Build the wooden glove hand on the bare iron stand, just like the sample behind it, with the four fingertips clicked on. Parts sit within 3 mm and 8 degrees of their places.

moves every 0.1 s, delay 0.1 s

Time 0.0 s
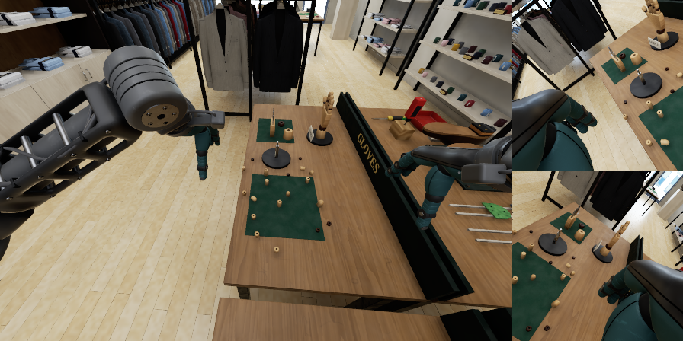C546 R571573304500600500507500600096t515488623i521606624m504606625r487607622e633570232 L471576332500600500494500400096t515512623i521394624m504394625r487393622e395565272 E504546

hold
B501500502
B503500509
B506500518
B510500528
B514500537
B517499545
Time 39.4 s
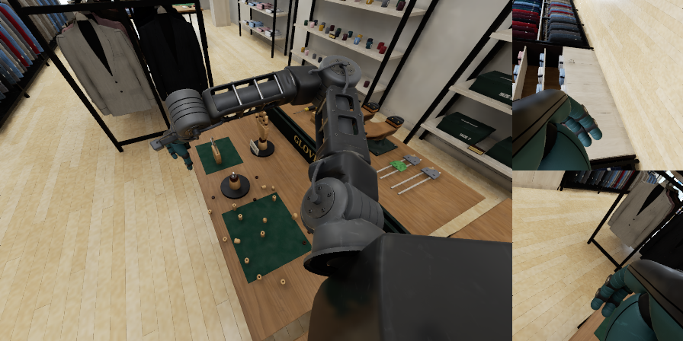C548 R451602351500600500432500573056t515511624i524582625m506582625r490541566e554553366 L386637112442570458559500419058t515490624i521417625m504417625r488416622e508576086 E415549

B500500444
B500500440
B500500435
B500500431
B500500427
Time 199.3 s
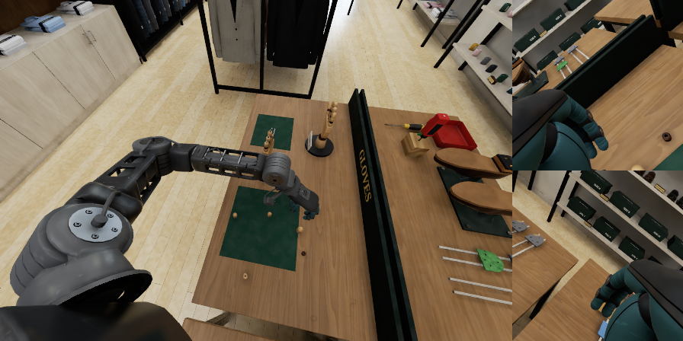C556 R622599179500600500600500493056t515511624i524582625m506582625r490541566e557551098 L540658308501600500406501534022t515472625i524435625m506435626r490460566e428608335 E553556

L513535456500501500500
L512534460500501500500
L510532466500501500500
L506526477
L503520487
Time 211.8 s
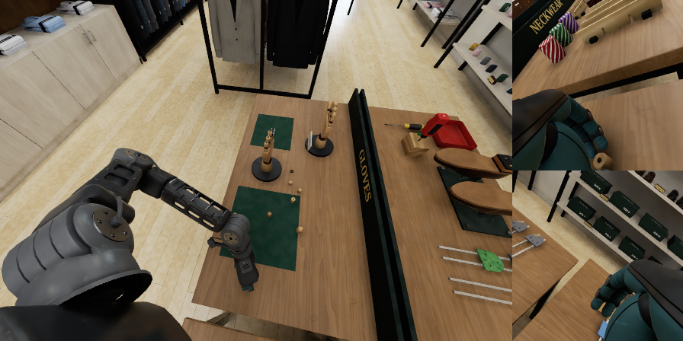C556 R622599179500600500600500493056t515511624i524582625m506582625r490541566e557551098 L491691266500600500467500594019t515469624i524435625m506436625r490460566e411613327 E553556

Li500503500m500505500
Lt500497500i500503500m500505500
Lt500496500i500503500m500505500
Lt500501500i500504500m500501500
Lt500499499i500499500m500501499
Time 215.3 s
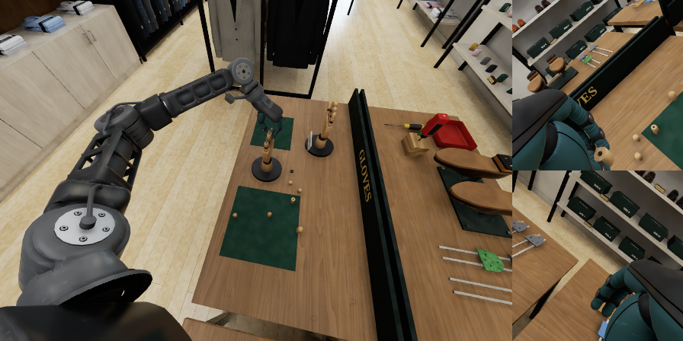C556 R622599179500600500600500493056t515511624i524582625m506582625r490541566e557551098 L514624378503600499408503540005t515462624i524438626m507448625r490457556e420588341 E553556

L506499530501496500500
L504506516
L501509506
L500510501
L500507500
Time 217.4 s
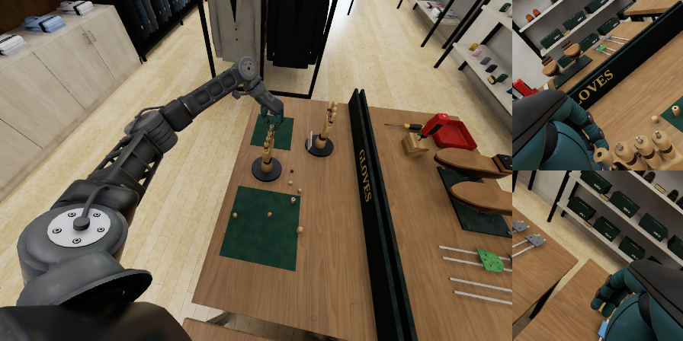C556 R622599179500600500600500493056t515511624i524582625m506582625r490541566e557551098 L516633393505600497406505534005t514463624i523438625m505447625r490457556e432593342 E553556

L499506500t500502500i500498500m500497500
Lt500504500i500496500m500495500
Lt500510500i500491500m500485500r500501503
Lt501509500r500503506
Li500498500r500503507
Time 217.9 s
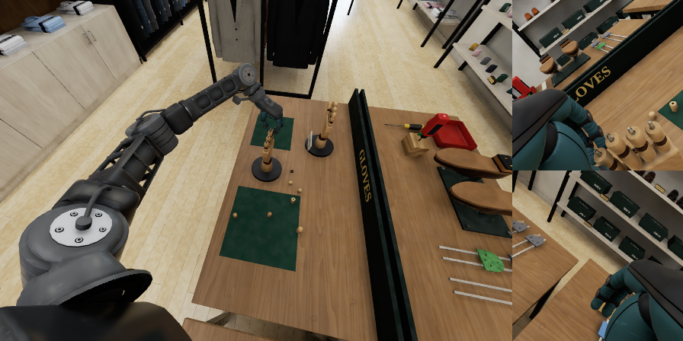C556 R622599179500600500600500493056t515511624i524582625m506582625r490541566e557551098 L516637393504600497406505534016t514468624i523433625m505441625r490457556e432594342 E553556

Li500503500m501498501r500501506
L500491499r500500504
L500479498500501500500r500500503
L494470489500503500500
L486469476501505500500
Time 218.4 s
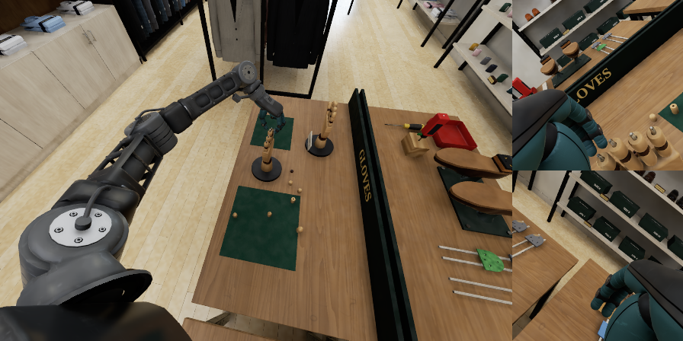C556 R622599179500600500600500493056t515511624i524582625m506582625r490541566e557551098 L516634392504600497406505534027t514474624i523432625m506432626r490460565e431593342 E553556

L478482462501506501500t501500501e456484495
L474499453500508501500
L473514449500509501500
L473522449500510500500
L474526451500510500500
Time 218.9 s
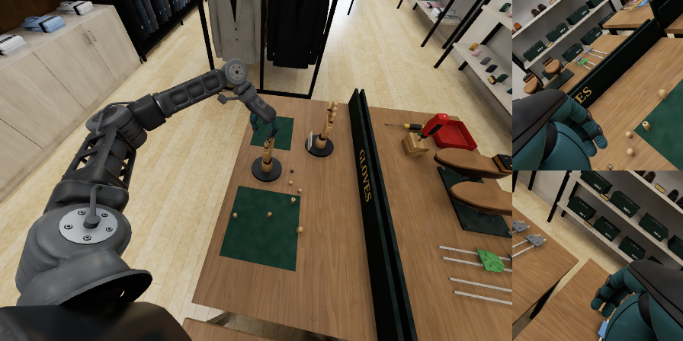C556 R622599179500600501600500493056t515511624i524582625m506582625r490541566e557551098 L506628373503600498411503545027t515474625i523432625m506432626r490460566e411585339 E553556

L475530453500511501500
L476533455500511501500
L477535457500511501500
L477537458501510501500
L479539459501510500500
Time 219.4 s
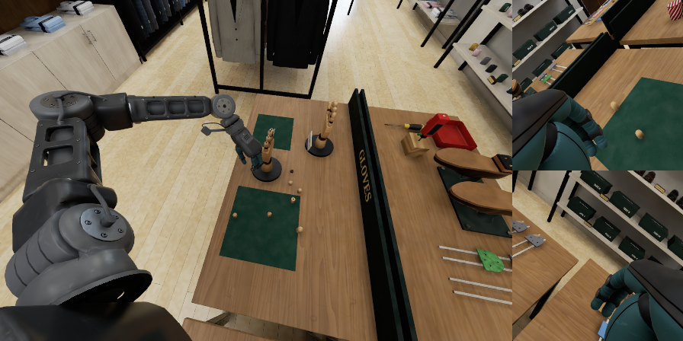C556 R622599179500600501600500493056t515511624i524582625m506582625r490541566e557551098 L493643349501600499421502561027t515474625i523432625m506432626r490460566e397571334 E553556

L480541460500510500500
L480543462500510501500
L481543466501509501500
L484542470501507501500
L489535477500505500500
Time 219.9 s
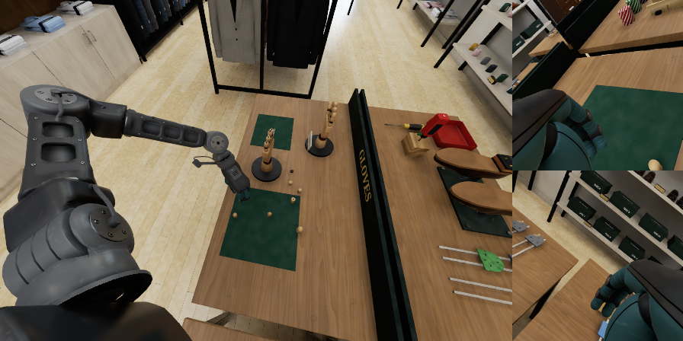C556 R622599179500600500600500493056t515511624i524582625m506582625r490541566e557551098 L482666328500600500434500575027t515474625i523432625m506432626r490460566e396570333 E553556

L493527486500503500500
L497519495
L499513499
L500507500
L500503500
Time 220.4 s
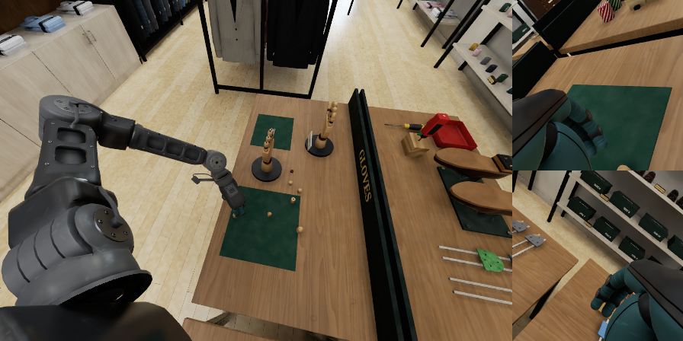C556 R622599179500600500600500493056t515511624i524582625m506582625r490541566e557551098 L479677323500600500436500577027t515474625i523432625m506432626r490460566e396575333 E553556

hold
hold
L499510499500501500500
L498520498
L498526497
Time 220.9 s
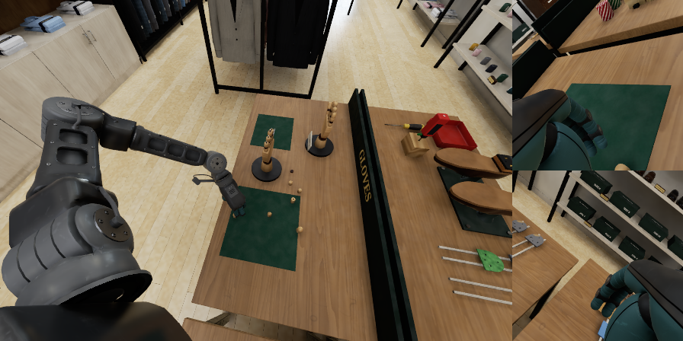C556 R622599179500600500600500493056t515511624i524582625m506582625r490541566e557551098 L479679323500600500437500577027t515474625i523432625m506432626r490460566e397577333 E553556

L499524499t500494500i500505500m500506500
L499519500
L500513500t500494500i500505500m500506500
L500507500t500495500i500506500m500506500
Lt500495500i500505500m500506500
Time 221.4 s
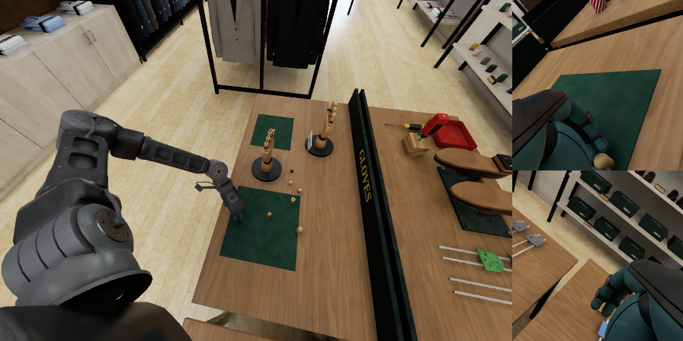C556 R622599179500600500600500493056t515511624i524582625m506582625r490541566e557551098 L478690322500600500437500578016t515469625i523437626m506438626r490460566e398585333 E553556

Lt500497500i500506500m500506500
Lt500494498i500502499m500502498
Lt501487495i499505497m499505496r500500498
Lt502480492i498507496m499508495r500500497
Lt502481493i498509497
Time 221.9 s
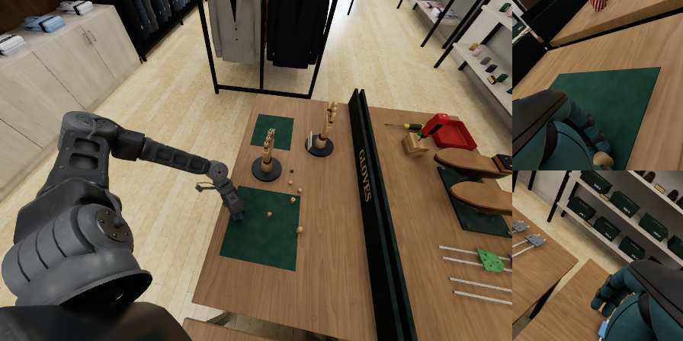C556 R622599179500600500600500493056t515511624i524582625m506582625r490541566e557551098 L478690322500600500437500578011t515466625i524440626m506442625r490460566e398585333 E553556

Lr500500497
Lt501483494i499511496r500500497
hold
L500498500r500500497
L500489501
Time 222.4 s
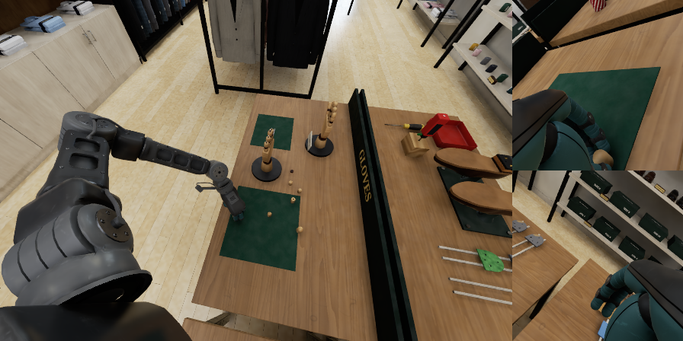C556 R622599179500600500600500493056t515511624i524582625m506582625r490541566e557551098 L478690322500600500437500578008t516465624i525440625m506443625r490460561e398585333 E553556

L501478503500499500500i497510497r500499497
L505466509500498500500
L509457515500498500500
L513453522500497500500i498511496m500506497r500499499
L516453527499496500500
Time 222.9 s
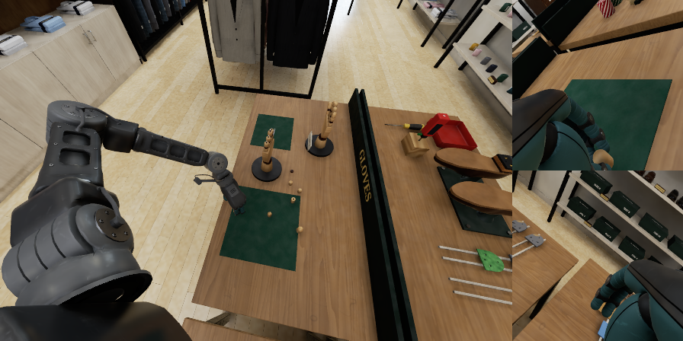C556 R622599179500600500600500493056t515511624i524582625m506582625r490541566e557551098 L480678326500600500436500576008t516464624i524439626m506443625r490459557e397577333 E553556

L518454531499496499500
L520456533500496499500r499499499
L520457535500495500500
L521459535500495500500
L521460536500495500500
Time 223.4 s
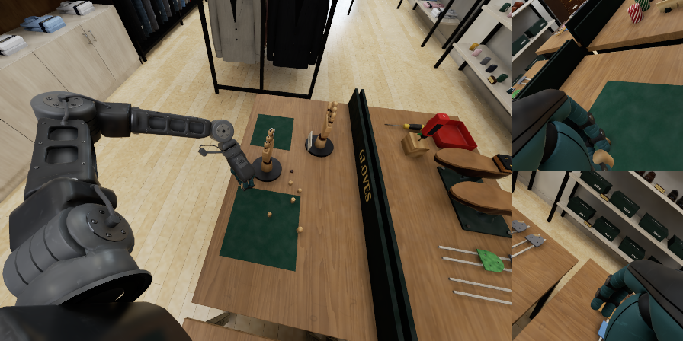C556 R622599179500600500600500493056t515511624i524582625m506582625r490541566e557551098 L489654341501600500430500571008t516464624i524440625m506443625r489457556e397573334 E553556

L522461536500495500500
L522462537499495500500e521520509
L523463538500496500500e527521510
L523464539500496500500
L523467538500497500500
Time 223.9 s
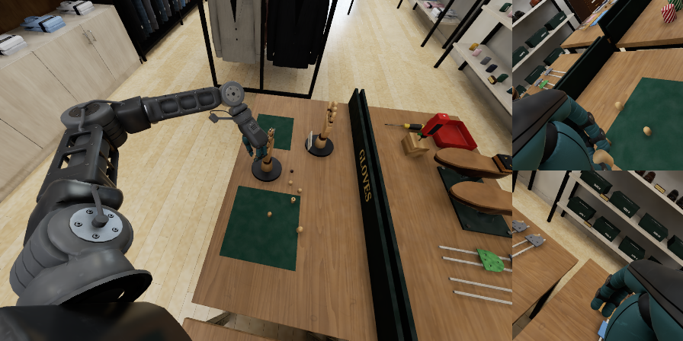C556 R622599179500600500600500493056t515511624i524582625m506582625r490541566e557551098 L501634360501600499424501565008t516464624i524440625m506443625r489457556e406582337 E553556

L521475534500497500500
L518484529
L511497518
L505506508
L500510502
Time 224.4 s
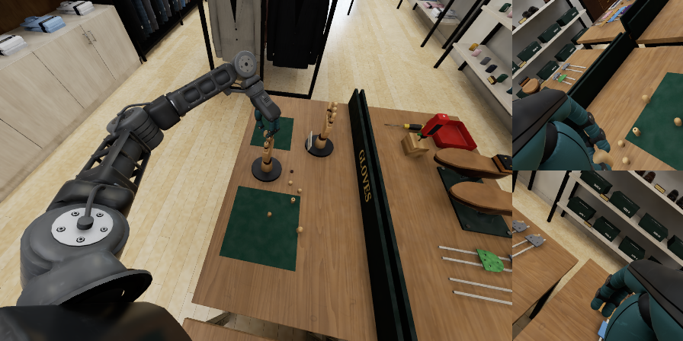C556 R623599179500600500600500493056t515511624i524582625m506582625r490541566e557551098 L510624376501600499422501562008t516464624i524440625m506443625r489457556e424590342 E553556

L499510500
L500506500i497512496m500506498
hold
hold
hold
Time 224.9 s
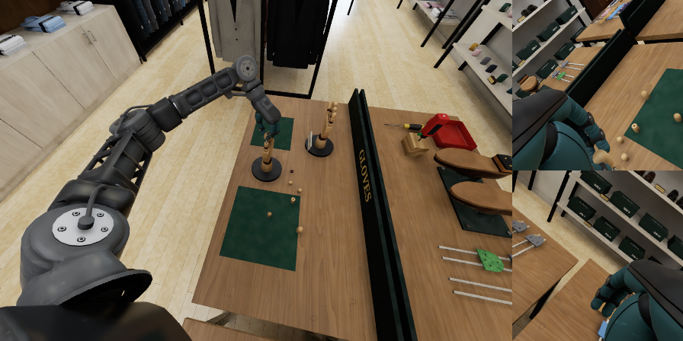C556 R622599179500600500600500493056t515511624i524582625m506582625r490541566e557551098 L510627376501600499422501562008t516464624i524439626m506443625r489457556e424591341 E553556

L501505500499499499500
L502510501
L502513501499499500500
L501512500
L500511500
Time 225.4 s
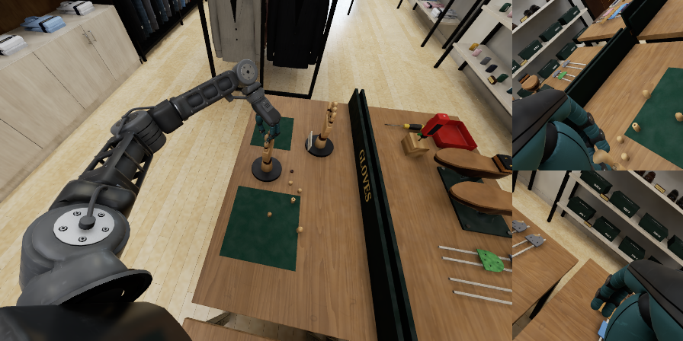C556 R622599179500600500600500493056t515511624i524582625m506582625r490541566e557551098 L511631377502600498421502561008t516465624i524439626m506443625r489457556e424592341 E553556

L500509500
L500506500
hold
L499504499500500500500
hold
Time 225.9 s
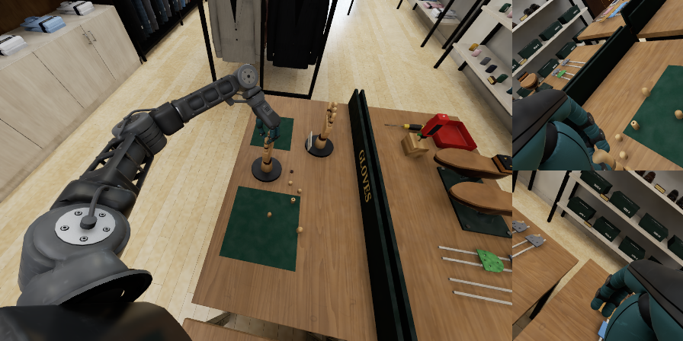C556 R622599179500600501600500493056t515511624i524582625m506582625r490541566e557551098 L511633377502600498421502561008t516464624i524439626m506443625r489457556e424593341 E553556

Lt501481493i497514495
L500507499500500500500t501478491i497516494m500508496
L499510498t501477491
L499513497500500500500
L499514498
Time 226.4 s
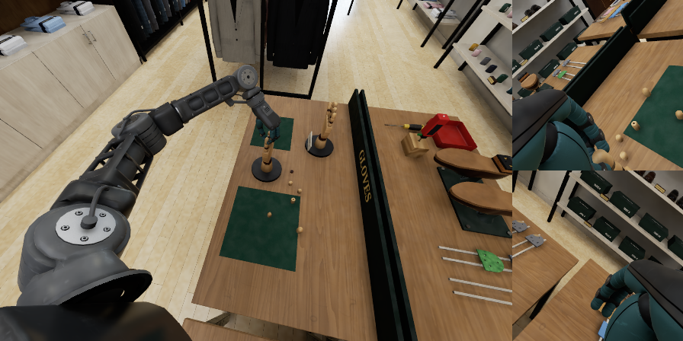C556 R622599179500600501600500493056t515511624i524582625m506582625r490541566e557551098 L511634376502600498421503561008t516464624i523439626m506443625r489457556e424593341 E553556

L499515497
L498515497t503476490i498513495m499509495
L499508498t506478491i498514495m499506497
hold
L500498501
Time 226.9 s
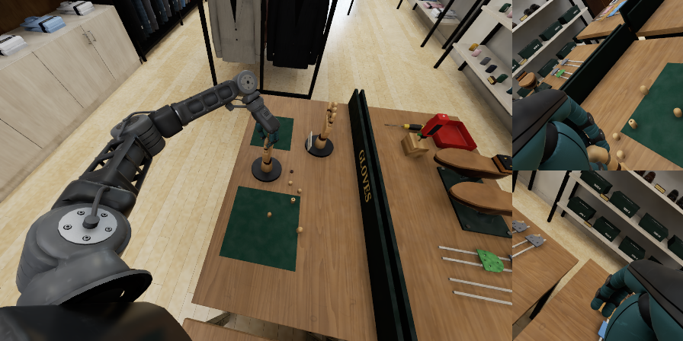C556 R622599179500600501600500493056t515511624i524582625m506582625r490541566e557551098 L511638375503600498421503561003t512461623i524440625m505446623r489457556e423594340 E553556

L500493503t507480492
L500490503
L501489503t507482493m500505498
L500494501t502493497i500502499
Lt501497499i500503499m500502500
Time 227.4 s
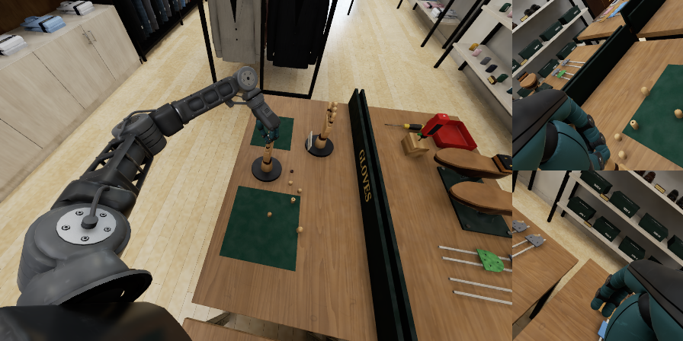C556 R622599179500600500600500493056t515511624i524582625m506582625r490541566e557551098 L511634377502600498421503561000t516450619i522447623m505450622r489457556e424593341 E553556

Lt501495498i499505498
Lt499508505i500500502m501499504r501503510
Lm501499503
Lt499506504i500503501
L500495500t499505501i500503499m501500500
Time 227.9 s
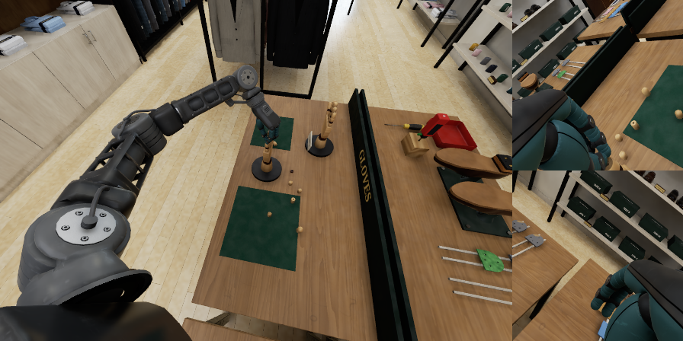C556 R622599179500600500600500493056t515511624i524582625m506582625r490541566e557551098 L511634376502600498421503561000t517453623i524444626m506451625r490460565e424593341 E553556

L500490500t499501500i499505498m500501499r500499499
Lr500499498
Li499504499r500500497
L500500500m500500501r500500497
Lt499501500m500499501
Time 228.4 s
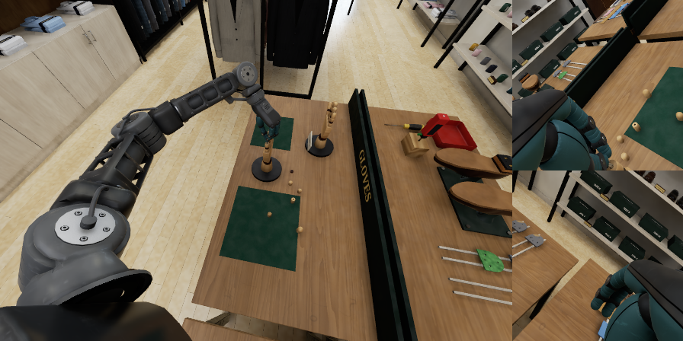C556 R622599179500600500600500493056t515511624i524582625m506582625r490541566e557551098 L511631377502600498421503561000t517454622i524445626m506452624r490459564e424593341 E553556

L500498500i499503499r500499498
L500492500t499501500
L500487500m499499500
L500490500t499502500i500503499
hold
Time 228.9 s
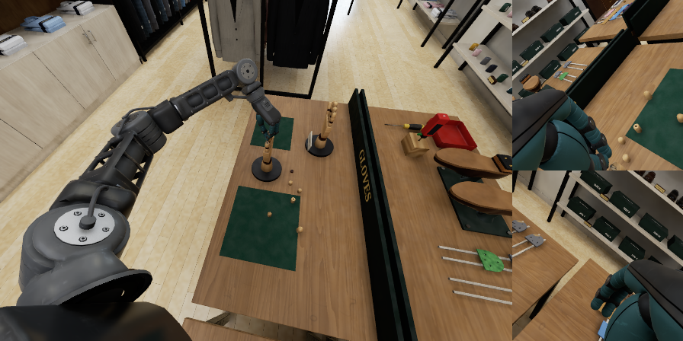C556 R622599179500600500600500493056t515511624i524582625m506582625r490541566e557551098 L511629377502600498421503561000t517454622i524446626m506452624r490459561e424592341 E553556

L500500500i500502499m500498501r500500501
Lt500502501
hold
hold
Lt499505501i499499500m500496501r500500501
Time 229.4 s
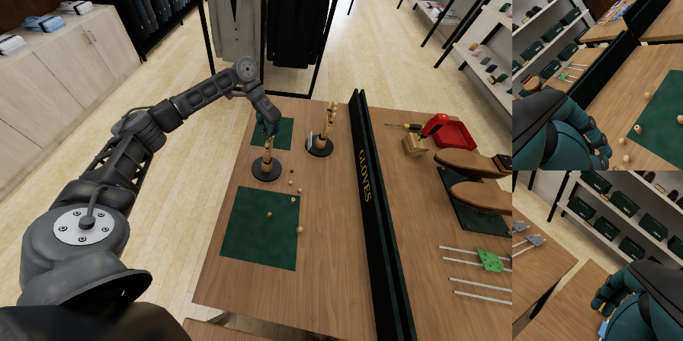C556 R622599179500600500600500493056t515511624i524582625m506582625r490541566e557551098 L511628377502600498421503561000t517455622i524446626m505451625r490459561e424592341 E553556

Lt499512501i500493500m500488501r500501503
Lt500518501i501487500m500483500r500501504
Lt500515501i500488500m501485500
Lr500500502
Li499497500m501497500
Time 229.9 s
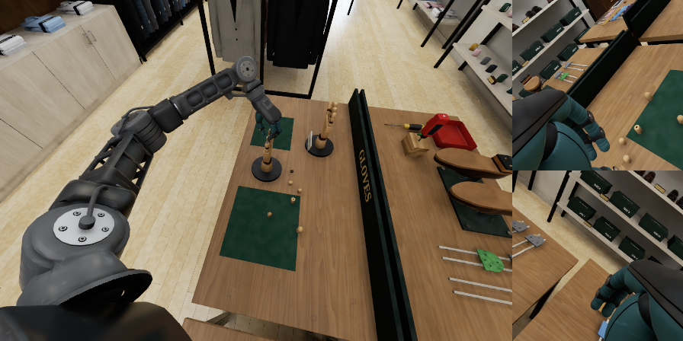C556 R622599179500600500600500493056t515511624i524582625m506582625r490541566e557551098 L511628377502600498421503561021t516471624i525435625m505435625r490460565e424592341 E553556

Lt499501500
hold
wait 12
L502491503
L505481506
L508468510501500501500
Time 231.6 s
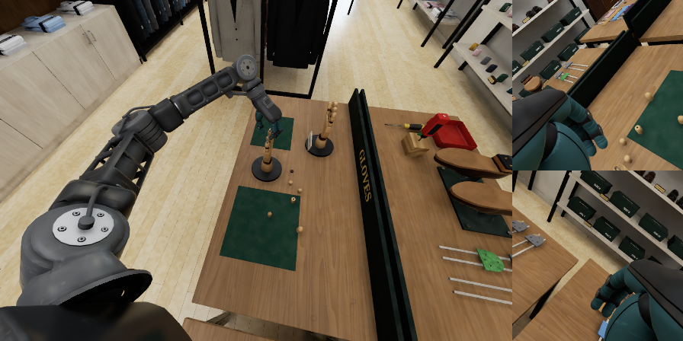C556 R622599179500600500600500493056t515511624i524582625m506582625r490541566e557551098 L512625377502600498421503561028t515475624i524432625m506432625r490460566e425591342 E553556

L510462512
L510459512501500501500
L510462511501500501500
L508469509501500501500
L505478507
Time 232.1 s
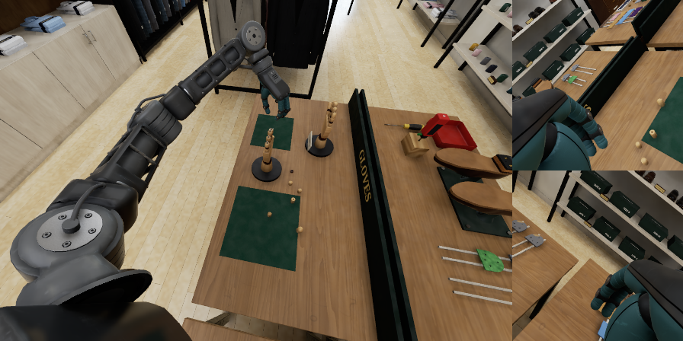C556 R622599179500600500600500493056t515511624i524582625m506582625r490541566e557551098 L516607383501600500421501561028t515475624i524432625m506432625r490460566e436586344 E553556

L502489504
hold
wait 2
L500500500
L495499498500502500500
L485497495500504500500
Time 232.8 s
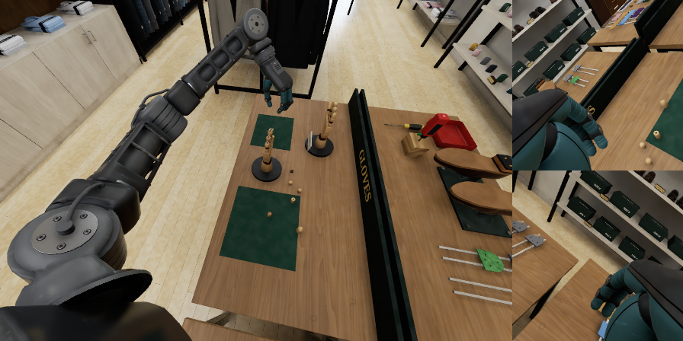C556 R622599179500600500600500493056t515511624i524582625m506582625r490541566e557551098 L517603385500600500421500561028t515475624i524432625m506432625r490460566e440584345 E553556

L472497491500508500500
L460498487500512500500e466498498
L454501485500516500500e462497496
L453504484500518500500e461495494
L455507484500519500500
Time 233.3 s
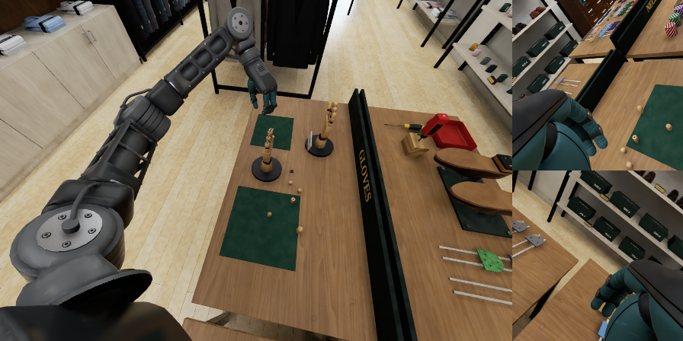C556 R622599179500600501600500493056t515511624i524582625m506582625r490541566e557551098 L502602380500600500432500573028t515475624i524432625m506432625r490460566e428583344 E553556

L456509485500519501500
L458511486500519501500
L459513486500519500500
L458515486500519500500
L457518486500519500500
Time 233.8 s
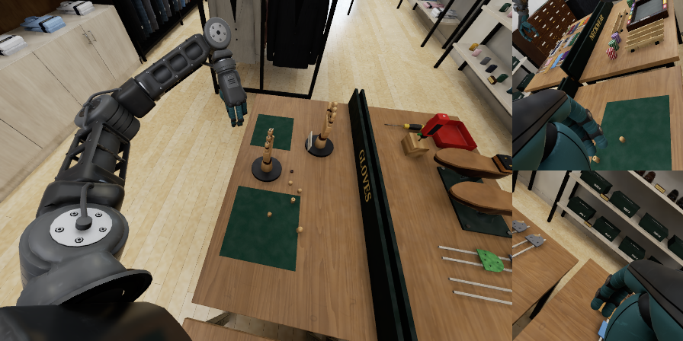C556 R622599179500600501600500493056t515511624i524582625m506582625r490541566e557551098 L480607372500600501460499592028t515475624i524432625m506432625r490460566e410579340 E553556

L458520486500518501500
L460522487499516501500
L466521489499513500500
L474517491500509500500
L484510494500505500500
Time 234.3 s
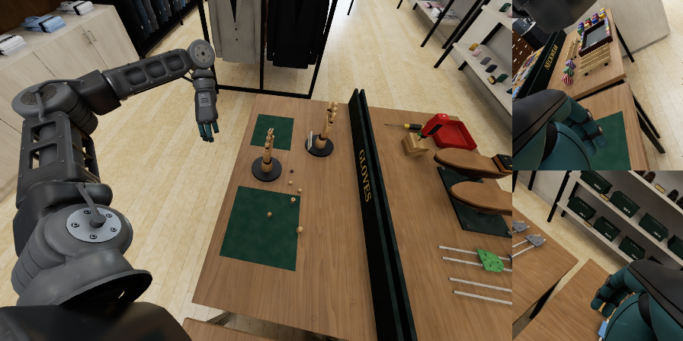C556 R622599179500600501600500493056t515511624i524582625m506582625r490541566e557551098 L460617365500600500488500599028t515475624i524432625m506432625r490460566e395566332 E553556

hold
L499501500
hold
hold
hold
Le500505501
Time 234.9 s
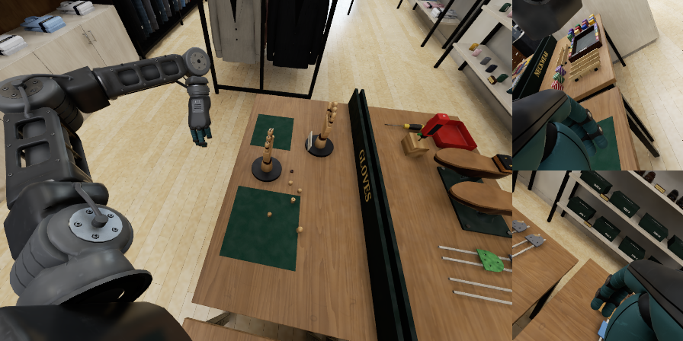C556 R622599179500600500600500493056t515511624i524582625m506582625r490541566e557551098 L456619363500600500493500600028t515475624i524432625m506432625r490460566e393562330 E553556

hold
Le499508501
L500500500
Le499507501
hold
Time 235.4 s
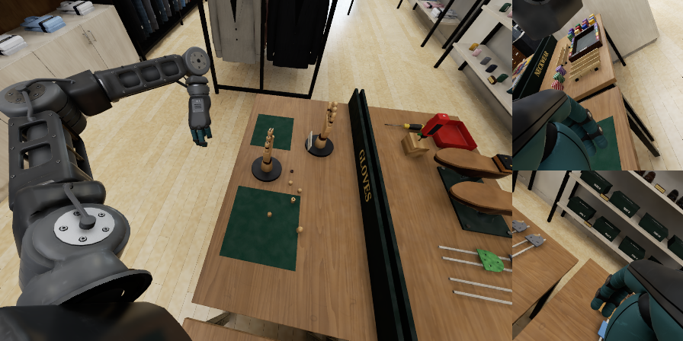C556 R622599179500600500600500493056t515511624i524582625m506582625r490541566e557551098 L456619363500600500493500600028t515475624i524432625m506432625r490460566e393565331 E553556

Le499506501
hold
hold
Re501500500 Le500504500
hold
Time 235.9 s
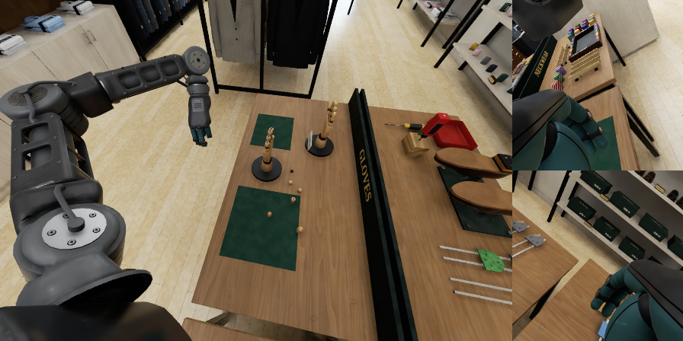C556 R622599179500600500600500493056t515511624i524582625m506582625r490541566e557551098 L456619363500600500493500600028t515475624i524432625m506432625r490460566e393566331 E553556

L501499501501501500500
Re500500499 Le500505500
hold
L500499500
L499495506500497500500
